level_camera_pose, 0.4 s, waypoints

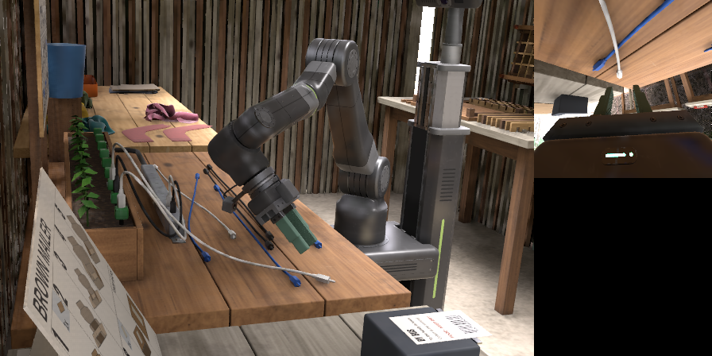R 91 405 1112, 64 72 -26, 38 0 93, 36. Base. Camera 1275, 1 25 97, 100 -5 0
R523601528564572474538500593036 B500500500

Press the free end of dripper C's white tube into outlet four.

R522605526565571472540500592036
